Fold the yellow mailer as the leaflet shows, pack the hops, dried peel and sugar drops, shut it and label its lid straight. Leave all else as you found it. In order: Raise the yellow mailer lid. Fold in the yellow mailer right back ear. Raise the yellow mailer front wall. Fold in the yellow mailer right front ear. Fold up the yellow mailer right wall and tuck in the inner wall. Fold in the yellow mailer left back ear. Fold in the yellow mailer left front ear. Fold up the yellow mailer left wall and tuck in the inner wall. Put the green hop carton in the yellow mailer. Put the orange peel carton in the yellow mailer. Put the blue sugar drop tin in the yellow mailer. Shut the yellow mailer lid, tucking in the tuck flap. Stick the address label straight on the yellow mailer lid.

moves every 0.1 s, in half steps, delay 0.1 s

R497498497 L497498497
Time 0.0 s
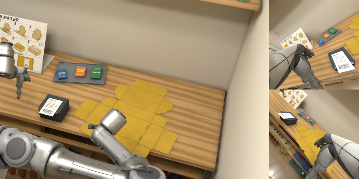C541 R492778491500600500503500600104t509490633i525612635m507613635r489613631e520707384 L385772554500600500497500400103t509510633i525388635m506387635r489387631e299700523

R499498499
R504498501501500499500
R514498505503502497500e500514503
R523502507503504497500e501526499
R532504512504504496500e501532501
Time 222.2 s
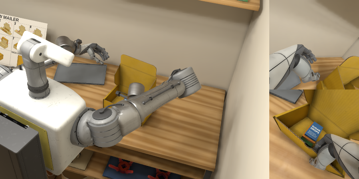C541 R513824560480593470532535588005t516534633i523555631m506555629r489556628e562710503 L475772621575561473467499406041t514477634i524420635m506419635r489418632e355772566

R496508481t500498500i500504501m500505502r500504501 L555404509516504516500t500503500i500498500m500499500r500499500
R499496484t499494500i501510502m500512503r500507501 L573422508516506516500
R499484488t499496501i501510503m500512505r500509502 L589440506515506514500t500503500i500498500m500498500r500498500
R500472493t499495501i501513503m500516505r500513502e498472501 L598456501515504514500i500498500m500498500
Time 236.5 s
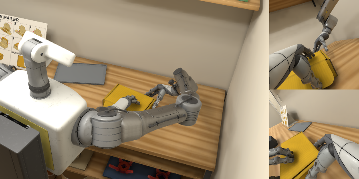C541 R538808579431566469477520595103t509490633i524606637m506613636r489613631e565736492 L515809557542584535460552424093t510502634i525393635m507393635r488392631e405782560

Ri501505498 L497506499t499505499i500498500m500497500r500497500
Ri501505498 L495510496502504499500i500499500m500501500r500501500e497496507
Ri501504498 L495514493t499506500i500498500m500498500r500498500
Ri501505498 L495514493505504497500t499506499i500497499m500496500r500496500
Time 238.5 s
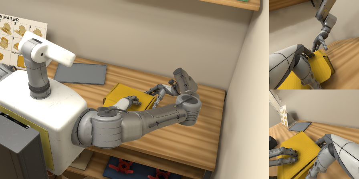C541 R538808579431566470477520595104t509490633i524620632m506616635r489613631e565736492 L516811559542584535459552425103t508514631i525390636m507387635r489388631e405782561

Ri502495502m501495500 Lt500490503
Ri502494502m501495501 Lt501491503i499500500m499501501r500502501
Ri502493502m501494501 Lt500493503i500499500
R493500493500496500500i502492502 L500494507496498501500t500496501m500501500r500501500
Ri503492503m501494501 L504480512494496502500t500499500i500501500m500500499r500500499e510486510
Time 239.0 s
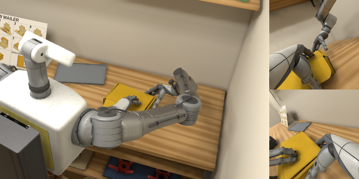C541 R538808579431566470478520595104t509490633i524619632m506615635r489613631e565736492 L516811559542583535459552425103t508515631i525389635m507387635r489388631e405782561

Ri503492502 L507472517492496503500i500501500m500499500r500499500e513480515
L508468519489498505500t500499501i500499500r500498500
Ri502494502 L508470522484500509500t500498501i500499500r500499500
R494498495m500499500 L509472523482500510500
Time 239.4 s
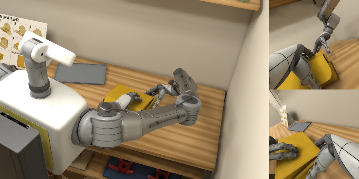C541 R538808579431566470477520595104t509490633i525614634m507610636r489613631e565736492 L518807562540586532460548422103t508519630i525390635m507386635r489387631e407779563

Rm500503500 L510474525484500509500t501488504i500501500m499503500r499503501
Ri501498500 L509476523487500506500t501484506i500502501r499505501
Ri501499500 L506478520493500505500t501475507i499508502m500506501r500506501
Ri501500499 L504480517497500502500t501466506i499514503m500508501r500504501
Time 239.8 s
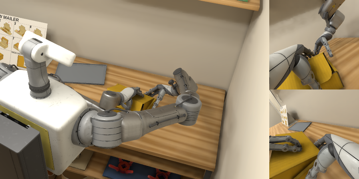C541 R538808579431566469477520595104t509490633i526612635m507611636r489613631e565736492 L520802566535591521457536417103t508515631i525390636m506388635r489389631e409775566

Ri501501499 L504484512t501463504i499517503m500509501r500505501
Ri501502499m499501500 L502492511502500499500t499471502i499516503m500508501r500506501e502488511
Ri501503498 L501498509503500498500t497480499i499520501m500511500r500503500
Ri501505498 L501500509503500498500t496486498i499520501m500511500
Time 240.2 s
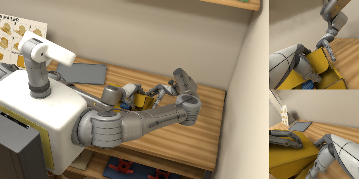C541 R538808579431566469476520595104t509490633i526610635m507612636r489613631e565736492 L521799569534592521457535417072t512485637i525397638m507395636r489395632e410773568

L500502507503500498500t495489498i499517500m500508500r500502500
Ri500506497 L499502506504500499500t495488497i499516499m500507500
Ri499504498 L499502506506500498500t495488496i499516498m500506499r500503500
Ri499502499 L499502506508500497500t494488496i498516498m500506499r500502500
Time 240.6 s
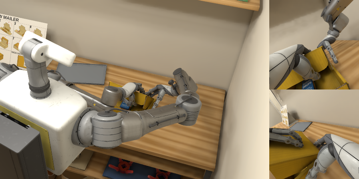C541 R538808579431566469476520595104t509490633i526611635m506613636r489613631e565736492 L522798571537590525458540419058t514479637i526406638m507403636r489398632e410772568

Ri499501500 L499504506508500497500t497480492i498524495m500517498
L499502506508500494500t495490496i499517497m500512499
L498502504508500494500t497498499i500506500m500503500
L498504504511498495500t499507503i500492502m500491501
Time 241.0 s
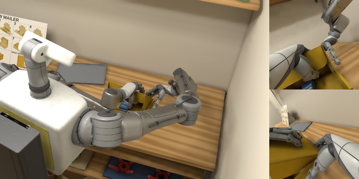C541 R538808579431566468476520595104t509490633i525612635m506613636r489613631e565736492 L523798573540586531459547422034t516468632i525418635m507417634r489399632e409773568

L499504506511498495500t500500502i500496501m500495501r500505500
L502502506513500494500t500498501m500498500r500504500
L502502506513500494500t501495500m500502500r500504500e499498503
L499502506513500494500i500501500r500501500
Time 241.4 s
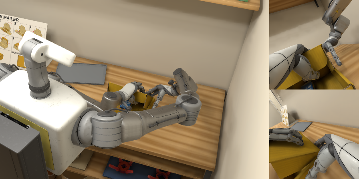C541 R538808579431566468476520595104t509490633i525613635m506613636r489613631e565736492 L523798574543581539462556426045t515474635i525414636m507411635r489403632e409774567

L499500506510500493500t500501500i500497501m500497500r500497500
Ri501497501 Lt500501500m500497500r500497500
Li500499500m500499500r500499500
Li500502500
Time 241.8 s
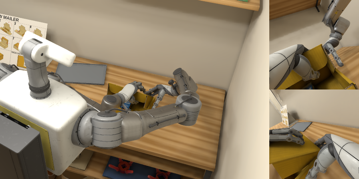C541 R538808579431566469476520595104t509490633i525615634m506613636r489613631e565736492 L524799575546577544464562430047t514474635i525412637m507410635r489401632e409774567

Ri500496501 Lm500503500r500502500
Lt500498500i500503500r500503500
Ri500495502 Lm500503500r500503500
Li500503499r500503500
Li500503499r500503500
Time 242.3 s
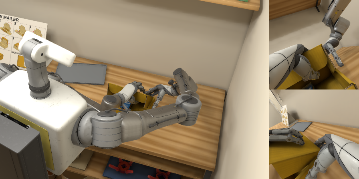C541 R538808579431566469476520595104t509490633i525614634m506613636r489613631e565736492 L524799575546577544464562430044t514475635i525415637m507413635r489404632e409774567

Ri500494502 Lt501497499i500503499r500503500
Li500503500r500503500
Lr500503500
Lr500503500
Lr500503500
Li500502500r500503500
Lt500497500r500503500
Lr500503500
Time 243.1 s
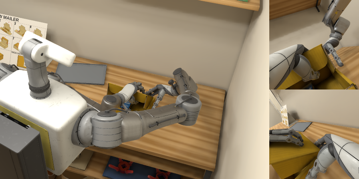C541 R538808579431566469476520595104t509490633i525613635m506613636r489613631e565736492 L524799575546577544464562430041t515474634i526419636m507414635r489412632e409774567

Ri501495502 Lr500503499
Li499502500r500503499
hold
Li499502499r500501500
Li500502499
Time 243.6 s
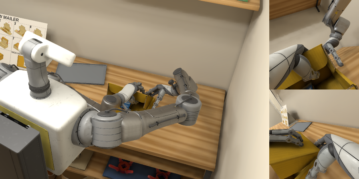C541 R538808579431566469476520595104t509490633i525611635m506613636r489613631e565736492 L523799575546577544464562430040t515474635i525420636m507414635r489416631e409774567

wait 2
Ri501498501
hold
Li500502500
Ri500498501
hold
Lt500498500
Lt500497500
hold
Ri500499500
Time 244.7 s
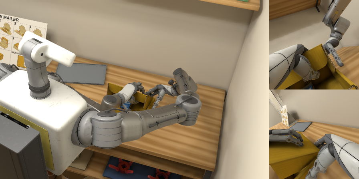C541 R538808579431566469476520595104t509490633i525611635m506613636r489613631e565736492 L523799575546577545464562430040t514474635i525421636m507414635r489416631e409774567

Li500501500
Lt501497500
Ri501500500
hold
Ri501501500
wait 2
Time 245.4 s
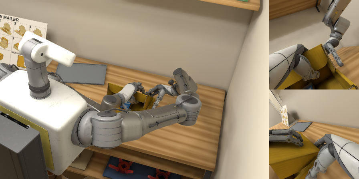C541 R538808579431566469476520595104t509490633i525612635m506613636r489613631e565736492 L523799575546577545464562430040t515473635i525420636m507414635r489416631e409774567

Ri501500500
hold
hold
Li499502500
Lt500498500
Ri500499500
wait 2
Lt500498500
Li500501500
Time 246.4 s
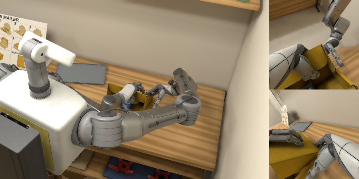C541 R538808579431566469476520595104t509490633i525611635m506613636r489613631e565736492 L523799575546577544464562430041t514474635i525420636m507414635r489416631e409774567

hold
Ri501501499 Lt500498500
Lt500499500
Ri501502499 Li501502500
Lt502490499i500510499m500508500r500508500
L494498492494498502500t501492499i500508499m500505500r500505500
L491498484487494506500t502488499i499512498m500508500r500507500
L491498477483492507500t501493499i499509499m500501500r499500500
Ri500504499 L489498476481490508500t502487499i498516498m500506500r500507500
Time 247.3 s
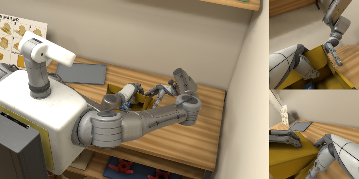C541 R538808579431566469476520595104t509490633i525609636m506613636r489613631e565736492 L523798573543580541465557426033t515470636i526422636m507420635r489422632e409775566

L490500478482492510500t502490499i498514498m500502500r500504500
L493500486486496507500t503483498i498520496m500508500r500508500e511498498
L495500489487498506500t502489498i499513497m500502500r500503499
L494500492487500506500t503486498i498520495m500507500r500510499
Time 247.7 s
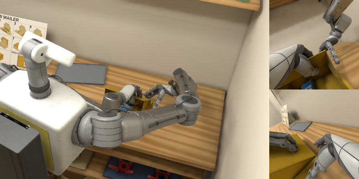C541 R538808579431566468476520595104t509490633i525613635m506613636r489613631e565736492 L521798570538586535466548419020t516463636i526428636m507425636r489426632e411777564

L496502491487500506500t502489497i497518494m500504499r500508499
L496504491487500506500t503485497i496525493m499510499r500510499
L496510491486500507500t502489497i496522493m499507499r500511498
L495512489486500507500t502487497i496528491m499512498r500513498
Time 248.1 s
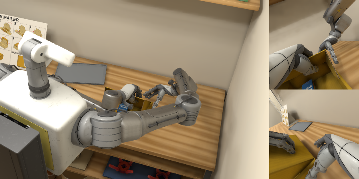C541 R538808578431566468476520595104t509490633i525613635m506613636r489613631e565736492 L520797568536588530465542416011t517456635i526430637m507427636r489427632e412776564

L495516489484500509500t502492498i496526491m500509498r500514497
L496518491482500510500t502489497i495532488m500515497r500520495
L496520491481500511500t502489497i495530488m499513496r500518495
L494522485481500511500t503486497i494536485m499518495r500520495
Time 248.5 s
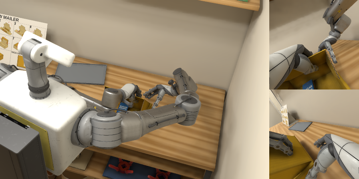C541 R538808579431566468476520595104t509490633i525613635m506613636r489613631e565736492 L520795566535590526464538415008t518455635i526431637m508429637r489429633e412776564

L492524481482500510500t503487497i496534485m499515495r500521493
L490524478482500510500t503484496i499538483m499520494r500522493
L490524475481500508500t503484495i496535484m498517494r500523491e503506493
L490522475480500509500t503482494i494539481m498523492r501529489
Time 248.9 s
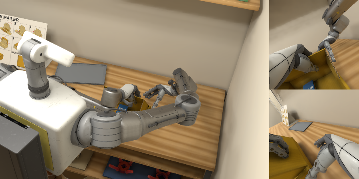C541 R538808579431566468476520595104t509490633i525613635m506613636r489613631e565736492 L519794563533591524464535414008t517456636i525433637m508431638r488432633e413777563

L492520481470500513500t504479493i495536482m499520492r501526489
L496514491458500520500t504482494i495532483m499517492r501522490
L499514498450500522500t503484493i496528484m499512492r501518490
L501514502450500522500t503488493i496524485m498508492r500515491
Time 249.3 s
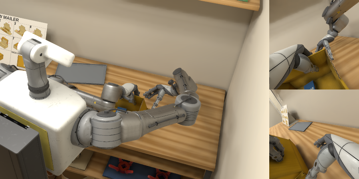C541 R538808578431566469476520595104t509490633i525613635m506613636r489613631e565736492 L518792561527596511462521410007t517458636i525436636m508434637r489434633e415776563

L500516500461500517500t502493493i497519488m498502493r500513491
Lt501498495i498511493m499498496r500503495
Lt500504497i497501497m499486500r500498498
Lt498511499i499495500m501480504r500489501
